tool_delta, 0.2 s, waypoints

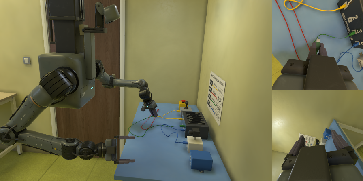R -6 519 854, 100 -4 2, 4 89 -46, 94. L 163 618 1533, 43 87 21, 68 -16 -72, 14. Base. Camera 720, 1 27 96, 100 -2 0

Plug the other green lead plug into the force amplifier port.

R500501500500500500500 L450587479486499522490 B500500500
